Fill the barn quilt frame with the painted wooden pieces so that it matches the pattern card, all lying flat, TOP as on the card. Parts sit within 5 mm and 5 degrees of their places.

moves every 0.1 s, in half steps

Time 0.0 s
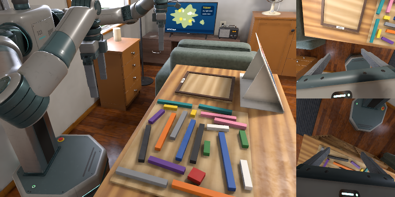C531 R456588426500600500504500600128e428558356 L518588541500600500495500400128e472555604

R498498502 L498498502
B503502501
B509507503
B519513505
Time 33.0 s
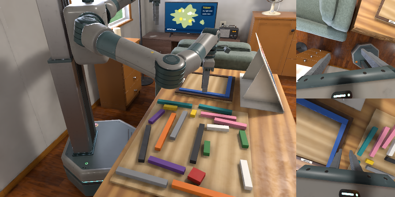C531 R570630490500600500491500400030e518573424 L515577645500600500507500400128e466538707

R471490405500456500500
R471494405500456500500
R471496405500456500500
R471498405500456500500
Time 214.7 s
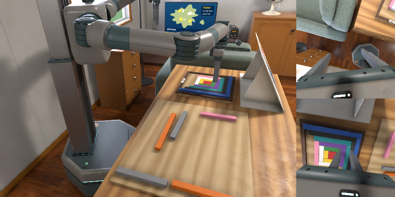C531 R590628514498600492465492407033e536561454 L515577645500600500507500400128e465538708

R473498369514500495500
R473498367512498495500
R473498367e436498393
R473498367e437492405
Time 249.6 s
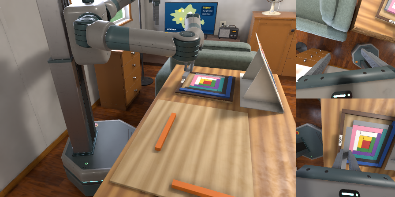C531 R557622537499600499592501462021e537561456 L515577645500600500507500400128e465538707

R515504565
R510502544
R505500522
hold
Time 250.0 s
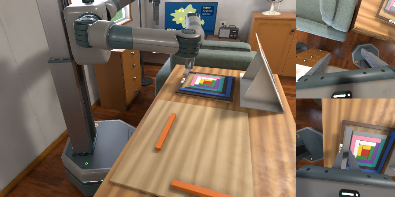C531 R560623547499600499593500462021e539562465 L515577645500600500507500400128e465537707

hold
R498498500
hold
hold
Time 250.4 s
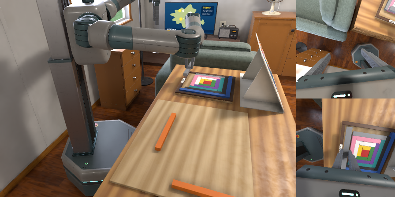C531 R560623547500600500593500463021e539562465 L515577645500600500507500400128e465537707

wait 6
R498498496
hold
R498498496
hold
hold
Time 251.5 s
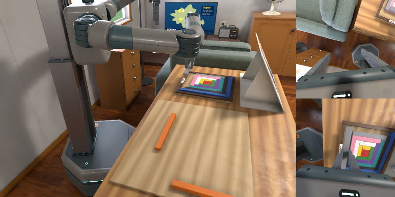C531 R560623547500600500593500463021e539562465 L515577645500600500507500400128e465538707

R498536494
R500570492
R500592492
R500582496
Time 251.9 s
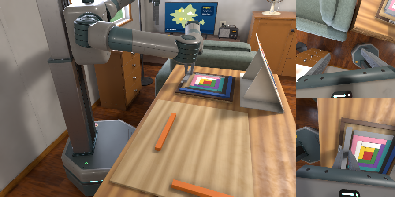C531 R560632546499600500593500462021e539567464 L515577645500600500507500400128e465538707

R498560496
R496540496502500498500
R496520494
R496510492
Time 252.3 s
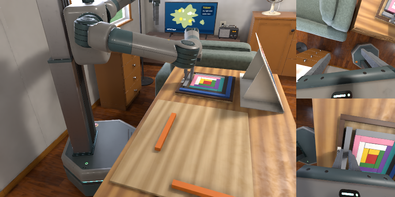C531 R560641546500600500593500462021e538573464 L515577645500600500507500400128e465538707

R496504494
R496502494
hold
R498500496
R498500496
hold
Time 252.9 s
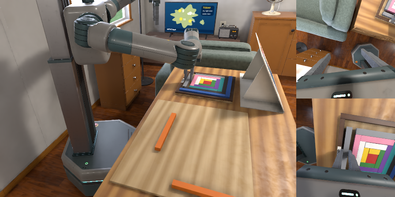C531 R560642545500600500593500462021e537573463 L515577645500600500507500400128e465538707

hold
R498500496500500500505
hold
hold
hold
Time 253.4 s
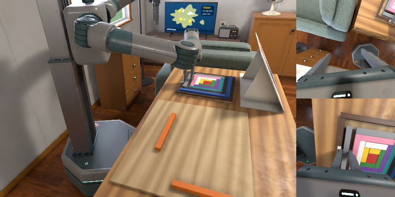C531 R559642545500600500593500462026e537573462 L515577645500600500507500400128e465538707

R498494500496500492500
R498490498491500478500
R498488498486500467500
R498490496484500461500
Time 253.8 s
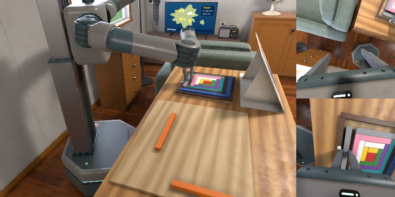C531 R559641545510599496592489463026e538571464 L515577645500600500507500400128e465538707

R506492494486500467500
R516494491
R521496489
R517500489
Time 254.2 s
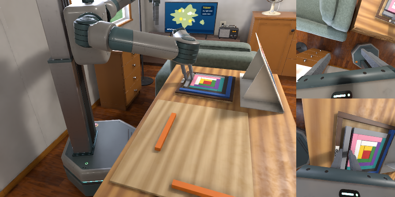C531 R561640544524596490589474464026e539570466 L515577645500600500507500400128e465538707

R512500491
hold
R500498498
R494498500
